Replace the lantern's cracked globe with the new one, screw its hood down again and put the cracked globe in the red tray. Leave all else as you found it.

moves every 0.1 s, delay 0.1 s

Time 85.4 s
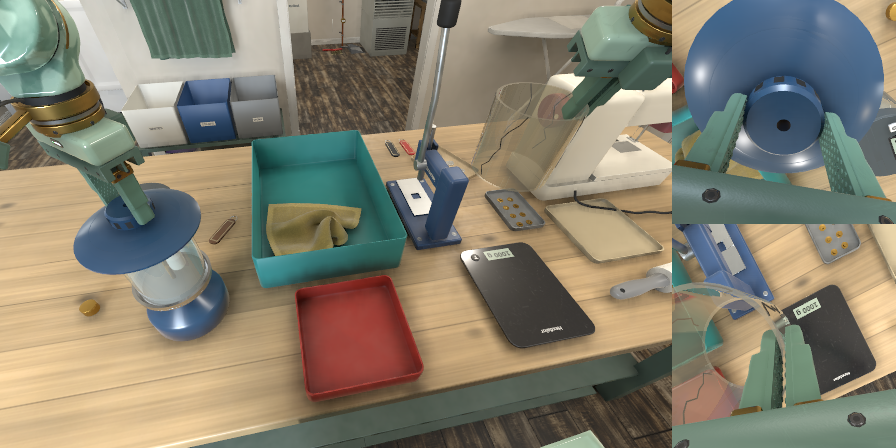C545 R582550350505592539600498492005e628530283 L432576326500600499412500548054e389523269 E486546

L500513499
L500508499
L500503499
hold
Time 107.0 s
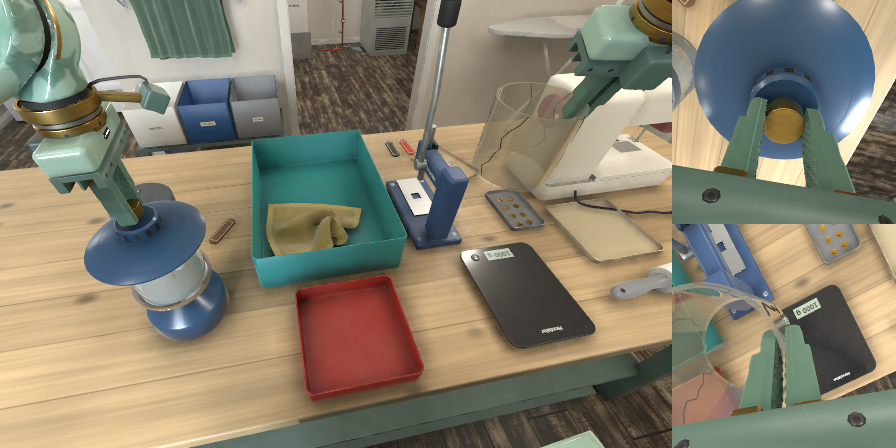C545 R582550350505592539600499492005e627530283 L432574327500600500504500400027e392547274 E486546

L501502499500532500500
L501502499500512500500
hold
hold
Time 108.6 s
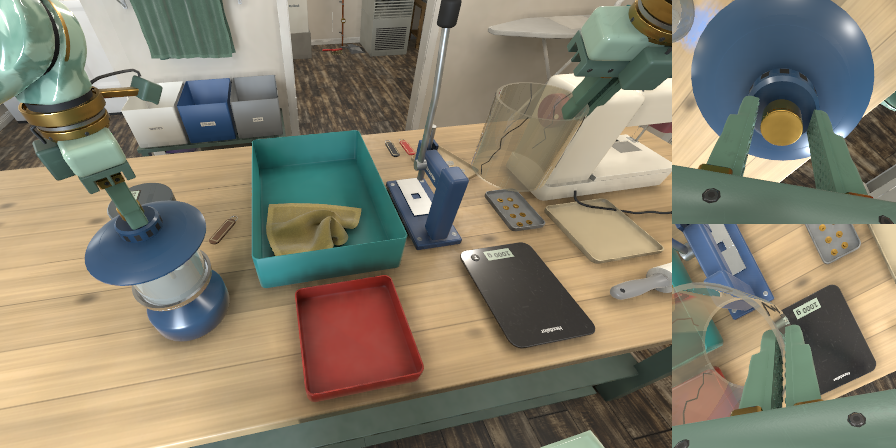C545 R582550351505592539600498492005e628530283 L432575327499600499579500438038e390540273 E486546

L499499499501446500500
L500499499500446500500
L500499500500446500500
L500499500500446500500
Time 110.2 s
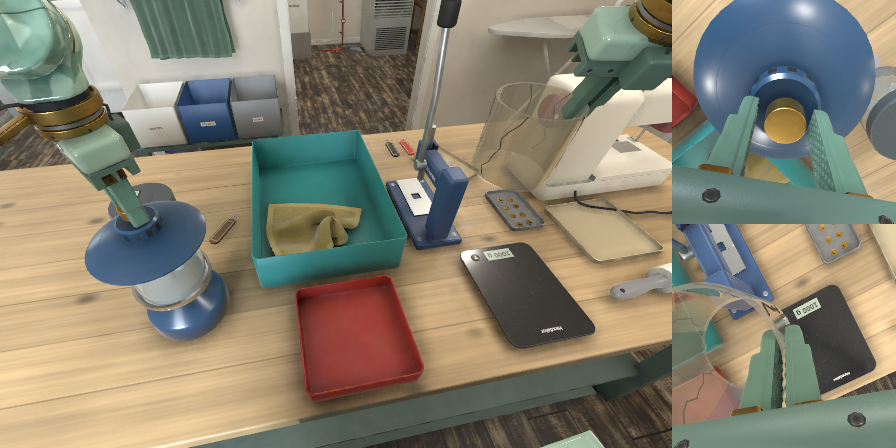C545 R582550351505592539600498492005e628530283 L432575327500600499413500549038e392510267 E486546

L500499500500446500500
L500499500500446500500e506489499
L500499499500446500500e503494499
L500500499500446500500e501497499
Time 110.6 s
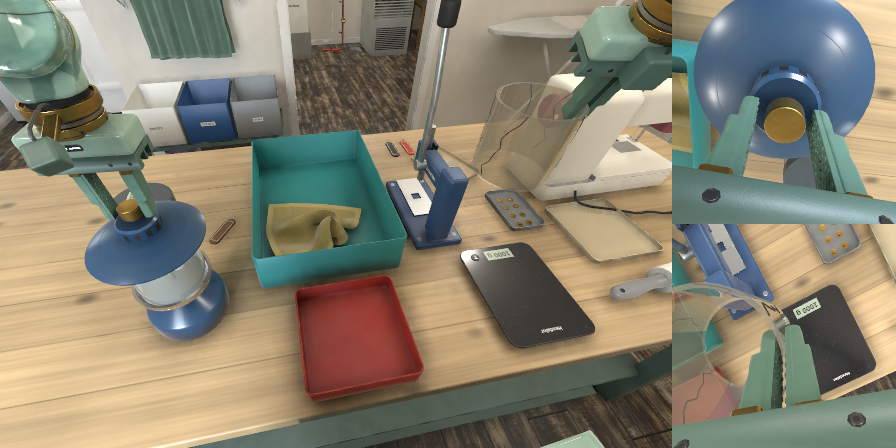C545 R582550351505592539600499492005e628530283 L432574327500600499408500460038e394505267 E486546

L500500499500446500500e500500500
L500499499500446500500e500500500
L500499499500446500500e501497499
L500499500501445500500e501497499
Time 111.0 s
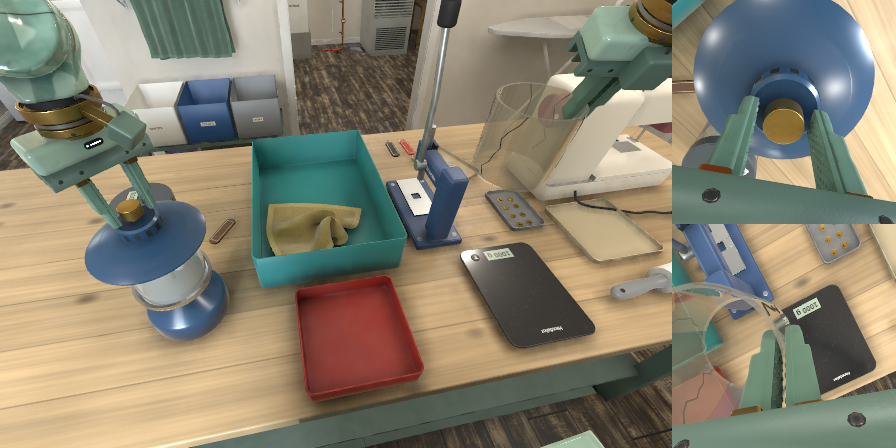C545 R582550351505592539600499492005e628530283 L432574327500600499467499406038e395505267 E486546

L500499500501449500500
L499499499500468500500
L500499499
hold
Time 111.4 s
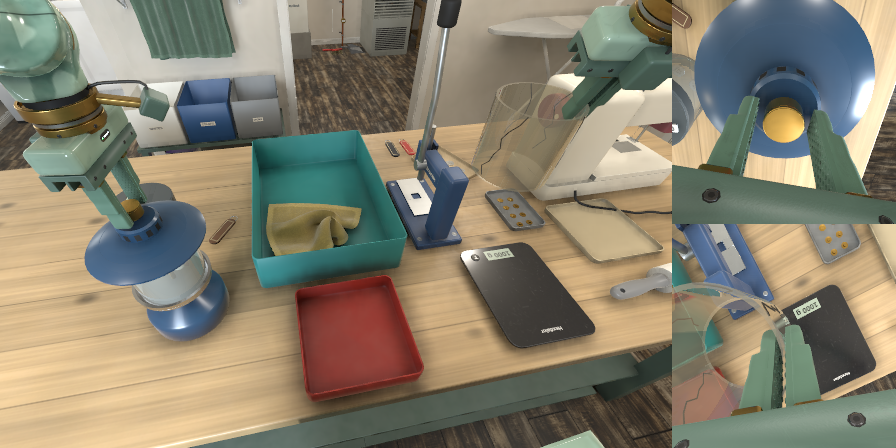C545 R582550351505592539600499492005e628530283 L432574327500600499506499400038e396502266 E486546

hold
L500500500500500500462
hold
hold
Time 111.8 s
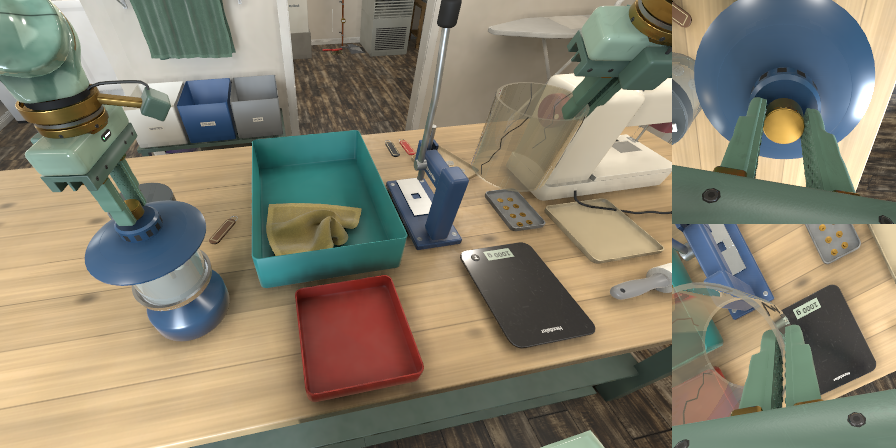C545 R582550351505592540600499492005e628530283 L432574327500600499506499400027e396502267 E486546

hold
L500499499500504500500
L500500499500523500500
L500501500500544500500
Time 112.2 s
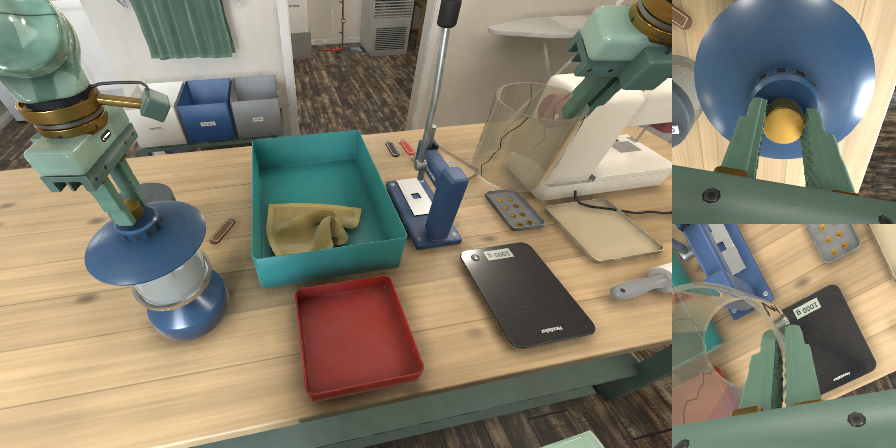C545 R582550351505592539600499492005e628530283 L432574327500600500491499400027e395504266 E486546

L500501500500553500500
L500502500500554500500
L500502500500554500500
L500502500500555500500
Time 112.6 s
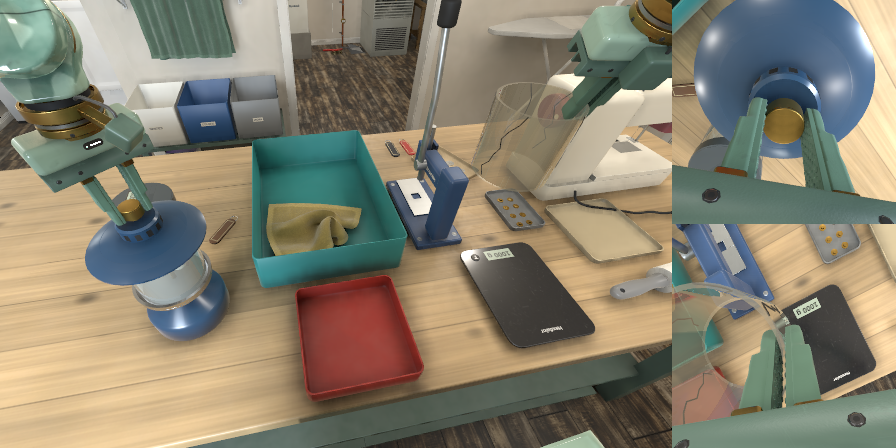C545 R582550351505592540600499492005e628530283 L432574327500600500416500446027e392511268 E486546

L500502500500555500500
L500502500500555500500
L501502500500555500500
L501502500500555500500
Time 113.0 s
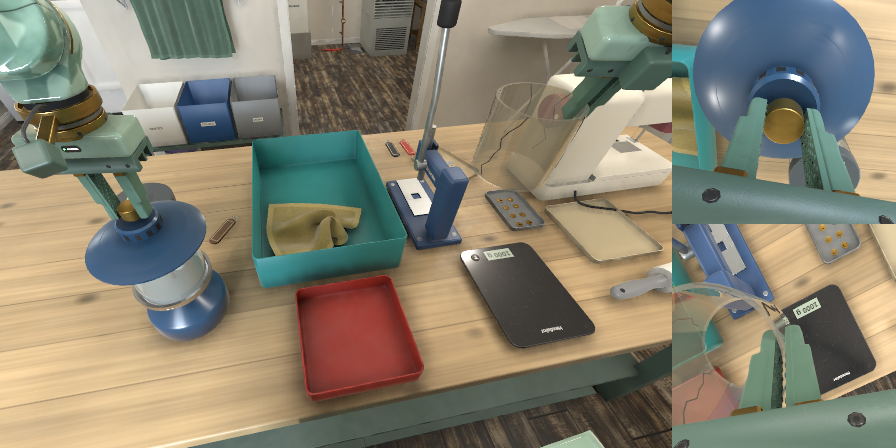C545 R582550351505592540600498492005e628530283 L432574327500600500403500525027e389519269 E486546

L501502500500555500500
L501502500500555500500
L501502500500555500500
L501502500500554500500
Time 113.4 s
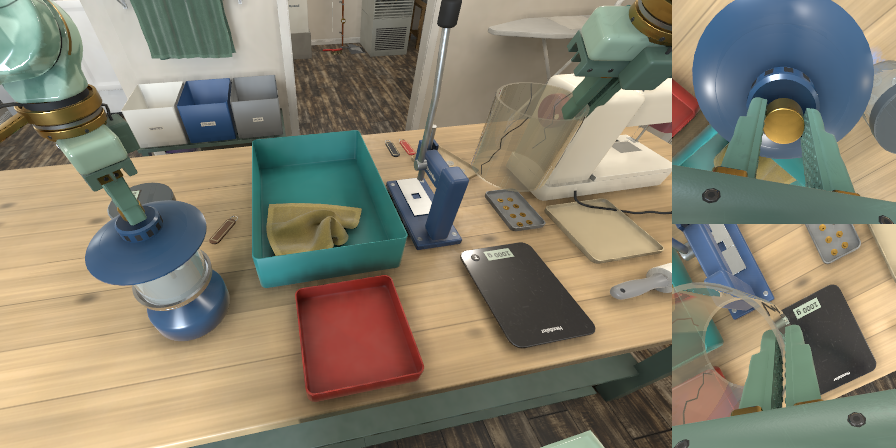C545 R582550351505592539600498492005e628530283 L432574327500600500444500583027e388526270 E486546

L501502500500554500500
L501502499500555500500
L502502499500555500500
L502502499500555500500
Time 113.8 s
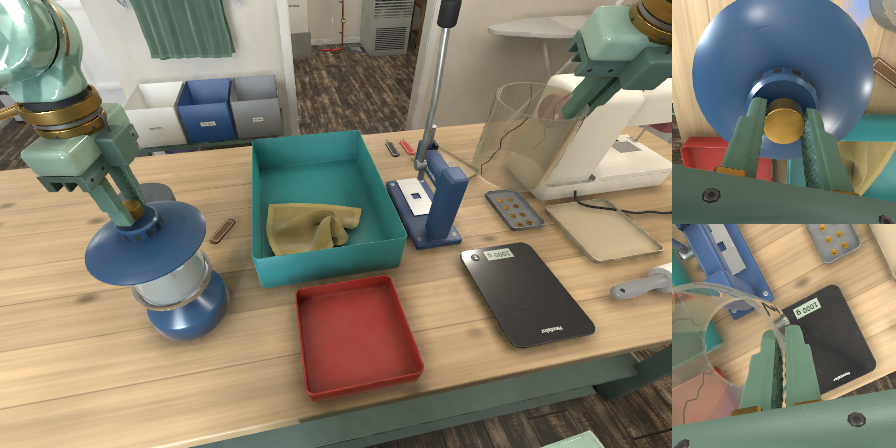C545 R582550351505592539600498492005e628530283 L432574327500600500522500598027e388533271 E486546

L502502499500555500500
L502502499500555500500e503523503
L501502499500555500500
L501502499500555500500e503512503
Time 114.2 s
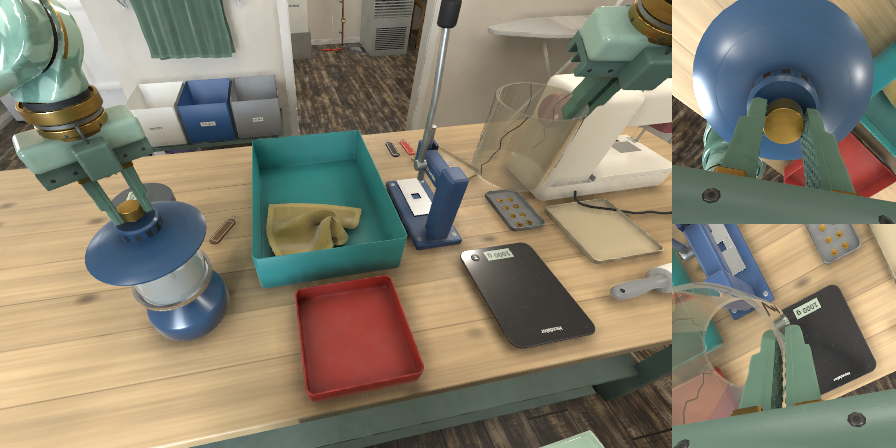C545 R582550351505592539600498492005e628530283 L432575327500600500591500541027e390541273 E486546

L501502498500555500500e501505501
L501502498500555500500e500502500
L501502498500555500500e500502500
L501502498500555500500e500501500
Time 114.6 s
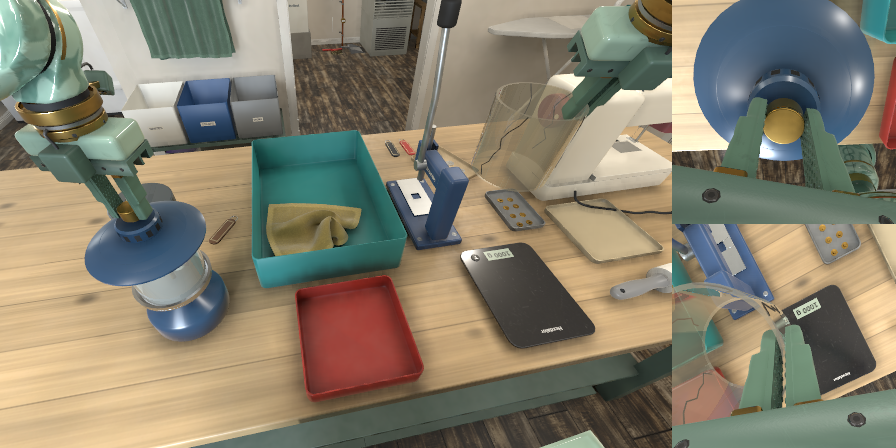C545 R582550351505592539600498492005e628530283 L432574327500600500596500471027e390542273 E486546

L501502498500555500500e500503500
L501502498500555500500e501505501
L501502498500555500500
L500502498500555500500
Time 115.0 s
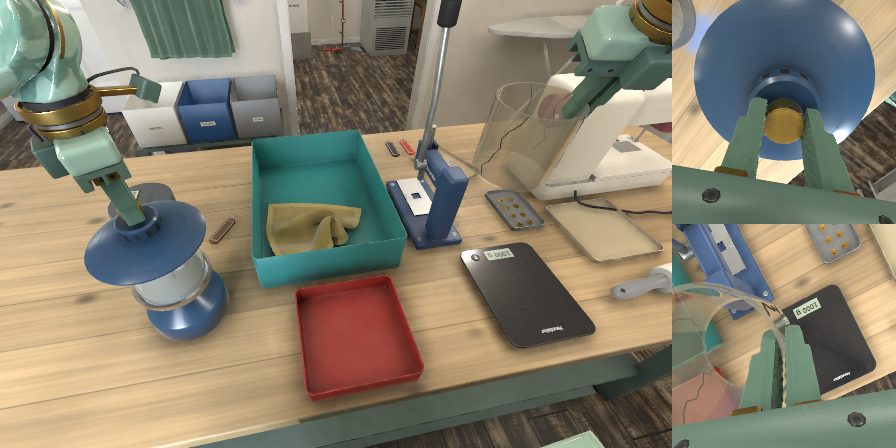C545 R582550350505592539600499492005e628530283 L432574327500600500534500406027e390543273 E486546

L500502498500555500500
L500502499500551500500e508519504
L500502499500532500500
hold
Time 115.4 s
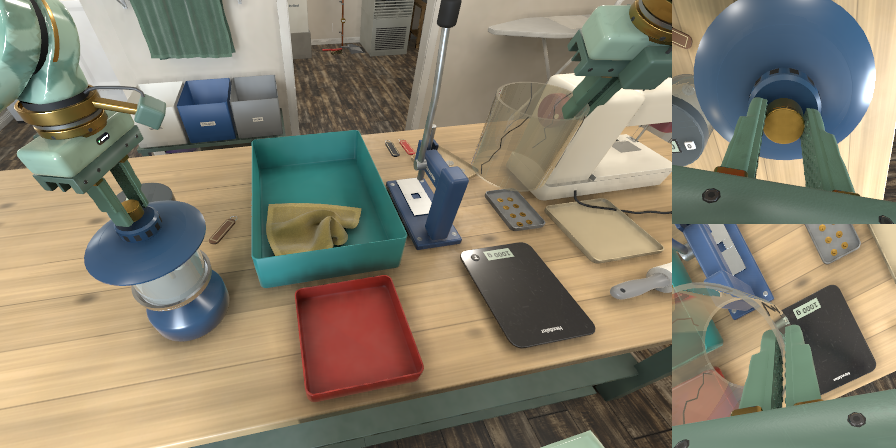C545 R582550351505592540600499492005e627530283 L432575327500600500476500403027e393550274 E486546

L500502499500502500500
hold
L500502499500500500511
hold
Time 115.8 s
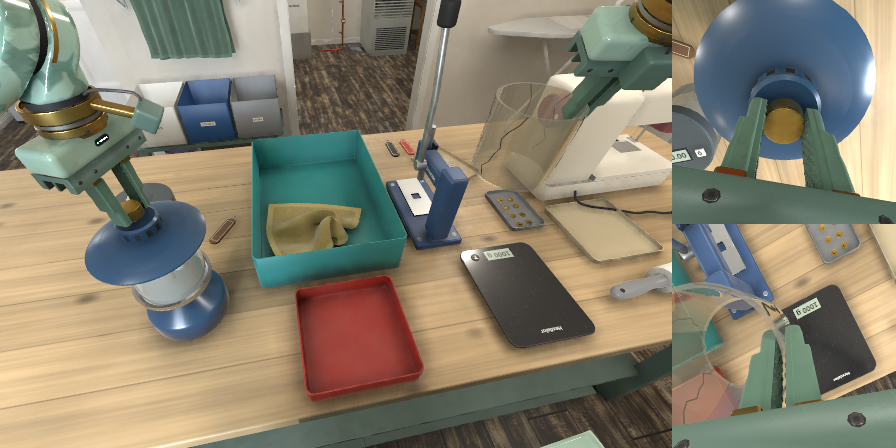C545 R582550351505592539600499492005e628530283 L432575327500600500476500403037e393550275 E486546

hold
hold
L500499499500496500500
L500499499500478500500
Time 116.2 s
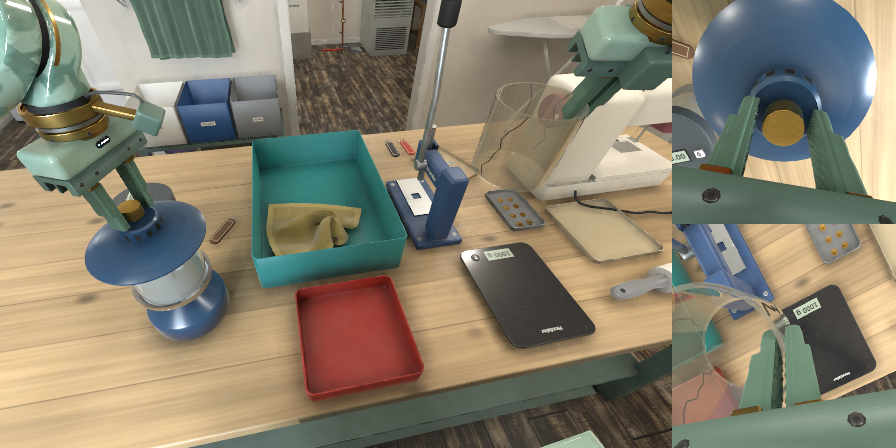C545 R582550351505592539600499492005e628530283 L432575327500600500482500402038e393550274 E486546

L500499499500457500500
L500499499500448500500
L500499500500446500500e495486497
L500499500500446500500
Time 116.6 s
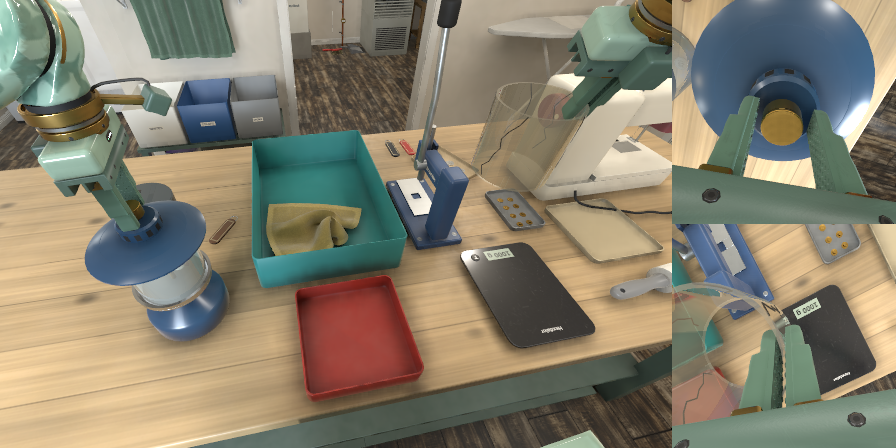C545 R582550351505592540600498492005e628530283 L432575327500600499548500412038e391544273 E486546

L500499500500446500500
L500499499500446500500
L499499499500446500500
L500499499500446500500
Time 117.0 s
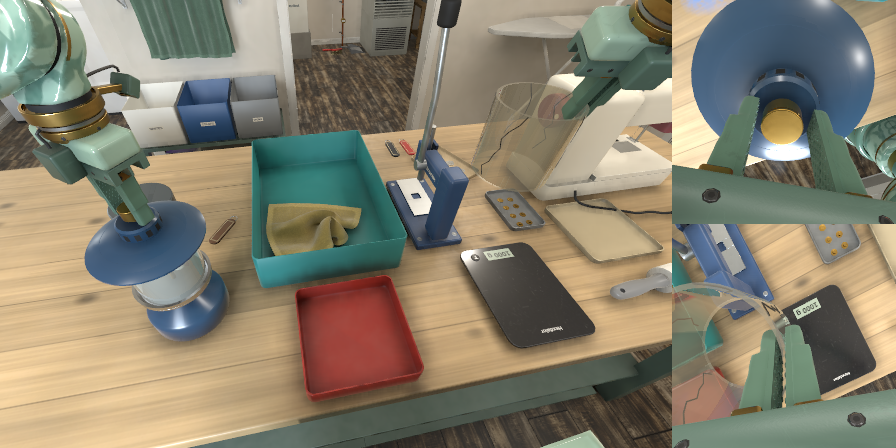C545 R582550351505592539600498492005e628530283 L432575327500600499597500475038e389536272 E486546

L500499500500447500500
L500499500500446500500
L500499499501446500500
L500499499500446500500
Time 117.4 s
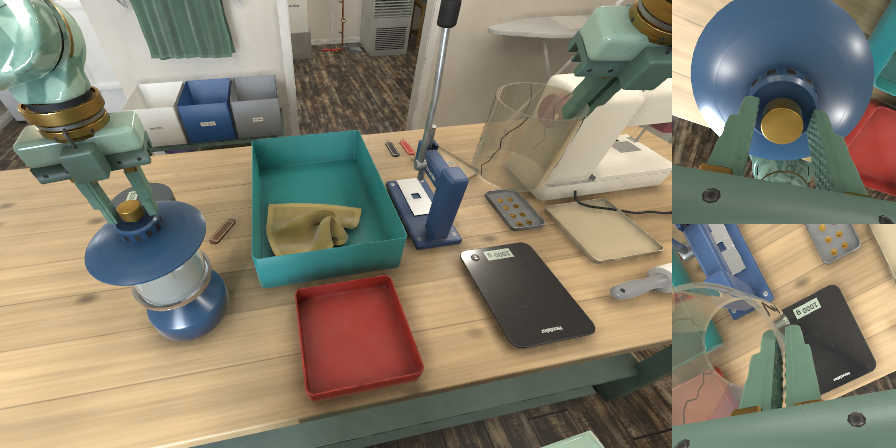C545 R582550351505592539600498492005e628530283 L432575327500600500584500554038e388529270 E486546

L500499499500446500500
L500499500500446500500
L500499500500447500500
L500499499500447500500
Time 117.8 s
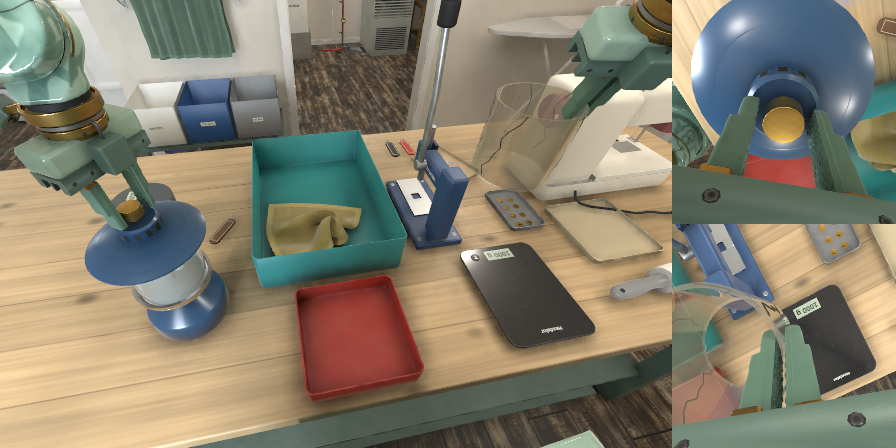C545 R582550351505592539600498492005e628530283 L432575327500600500509500600038e389521269 E486546

L500499499500446500500
L500499499500446500500
L500499500500446500500
L500499500500446500500
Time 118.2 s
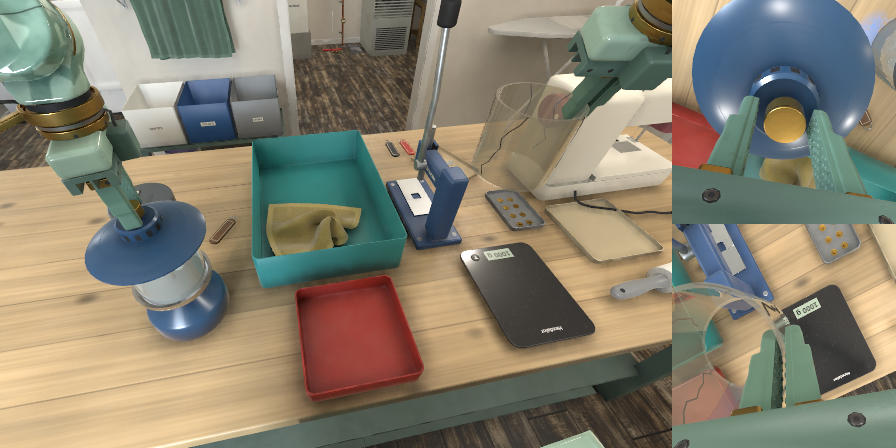C545 R582550351505592539600498492005e628530283 L432575327500600500441500581038e391514268 E486546

L499499499500446500500
L499499499500446499500
L500499499500447499500
L500499500500446500500
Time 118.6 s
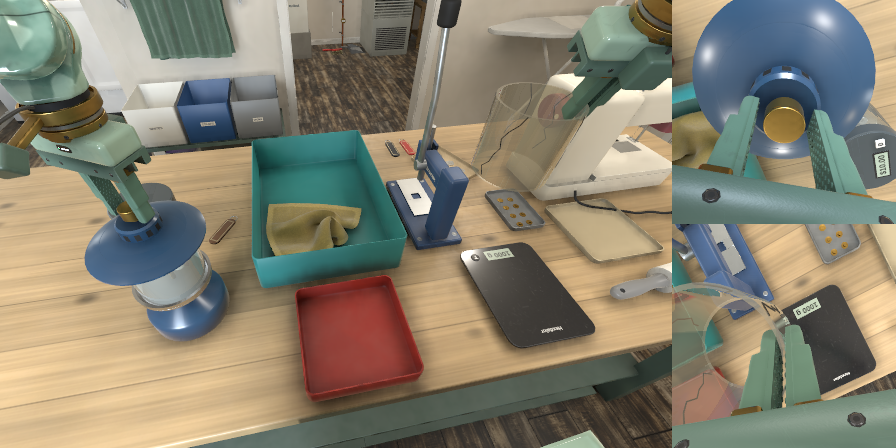C545 R582550351505592539600498492005e628530283 L432575327500600500400500502038e393507267 E486546

L500499500500446500500e505491499
L500499499500446500500e501498500
L500500499500446500500e500500500
L500500499500446500500e499502500
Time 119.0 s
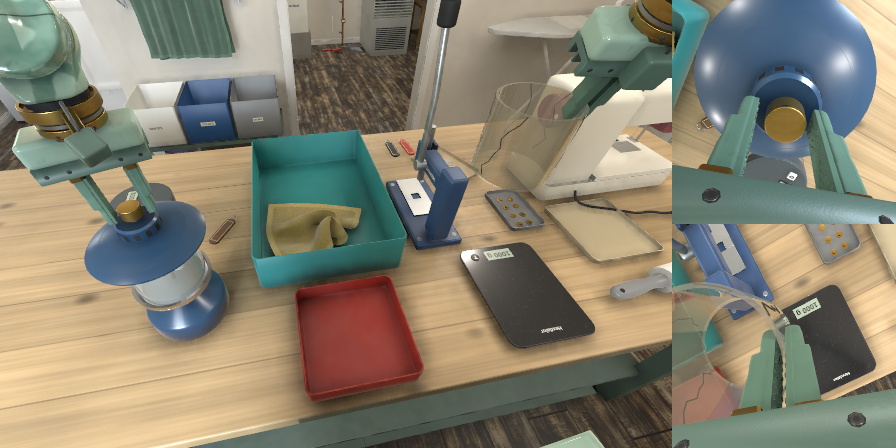C545 R582550351505592539600498492005e628529283 L432575327500600500431500428038e395505267 E486546

L500499499500446500500e501499500
L500499500500446500500
L500499500500450500500
L500499499501469500500
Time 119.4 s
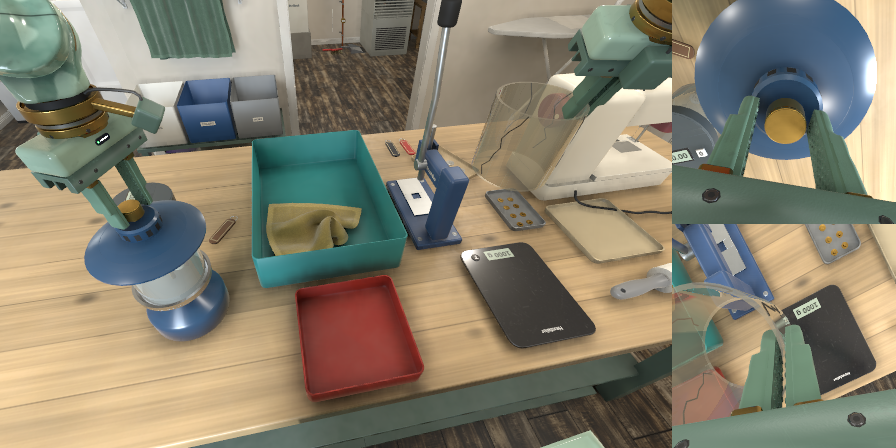C545 R582550350505592539600498492005e628530283 L432575327500600499493499400038e397502267 E486546

L500499499501489500500
hold
hold
hold
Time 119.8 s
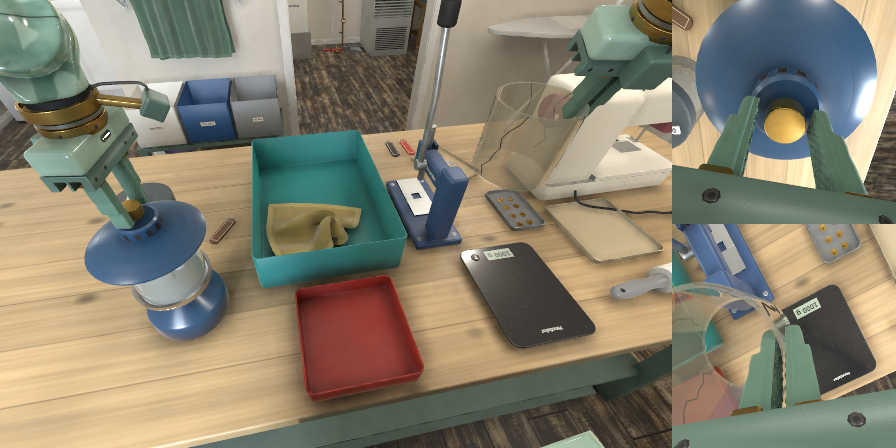C545 R582550350505592539600499492005e628530283 L432574327500600500503500400038e397501266 E486546

hold
L500500499500500500462
hold
hold
hold
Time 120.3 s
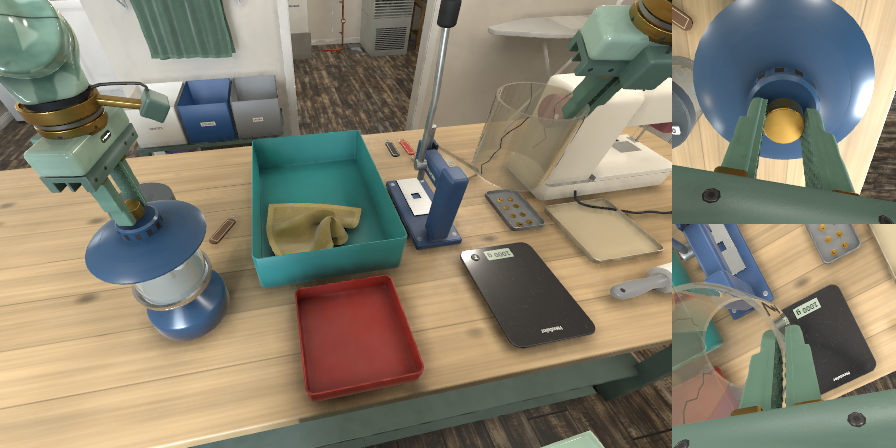C545 R582550350505592540600499492005e628530283 L432574327500600500503500400026e397501266 E486546

L500500500500512500500
L500500500500533500500
L500501499500547500500
L500501500500552500500
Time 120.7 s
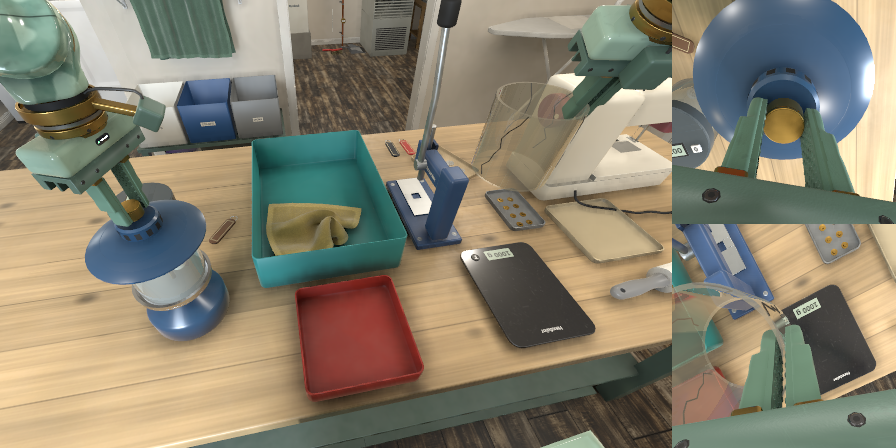C545 R582550350505592539600499492005e628530283 L432574327500600500453500412026e395505266 E486546

L500502500499553500500
L500502500500552500500
L500502500500552500500
L501502500500553500500
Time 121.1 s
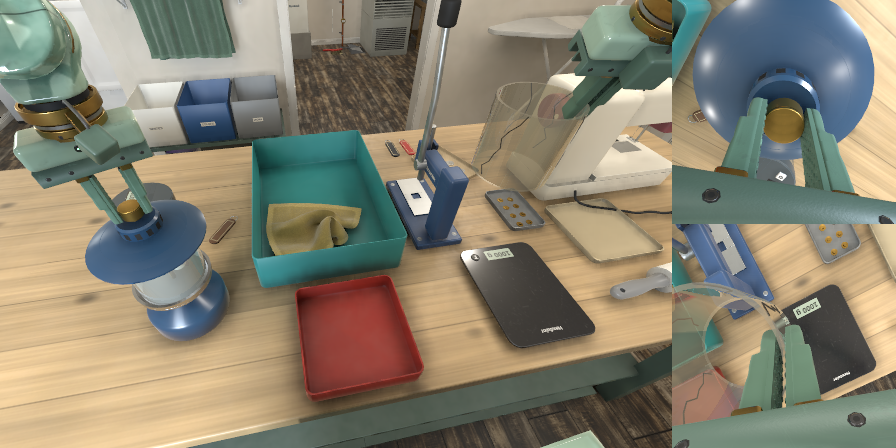C545 R582550351505592540600499492005e628530283 L432574327500600500404500471026e391512268 E486546

L501502500500553500500
L501502500500552500500
L501502500500552500500
L501502500500553500500
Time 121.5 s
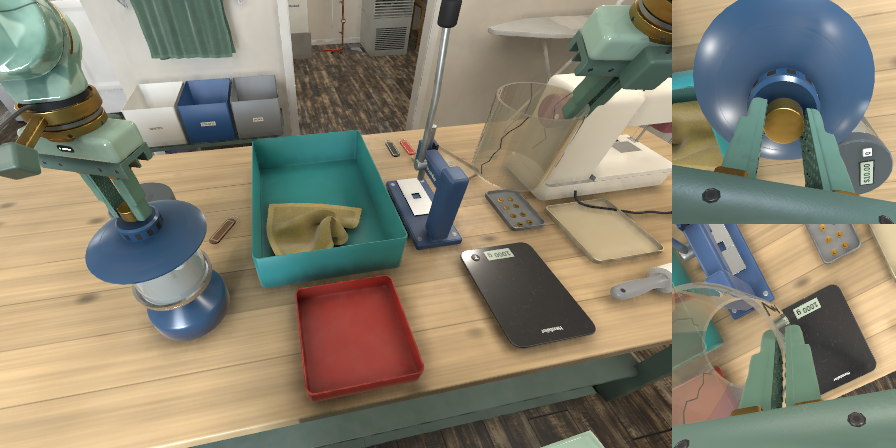C545 R582550350505592540600499492005e628530283 L432574327500600500408500538026e389519269 E486546

L501502500500553500500
L502502500500552500500
L502502500500552500500
L502502499500553500500
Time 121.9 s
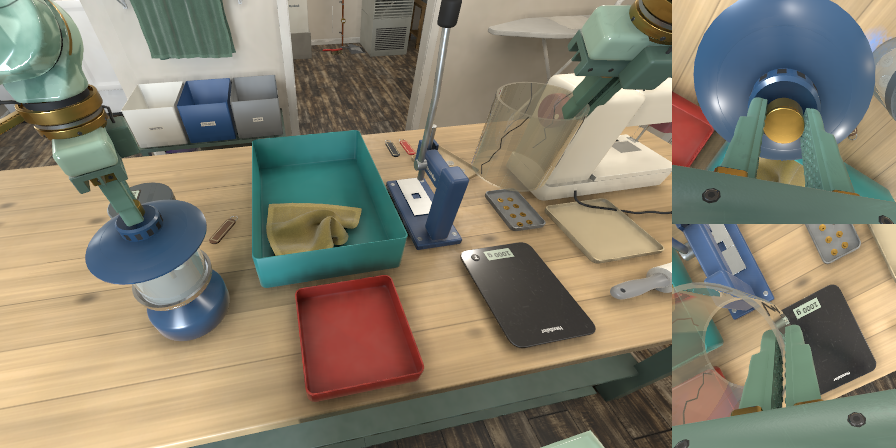C545 R582550350505592540600498492005e628530283 L432575327500600499462500592026e389526270 E486546

L502502499500553500500
L502502499500553499500
L502502499500553499500
L502502498500552500500
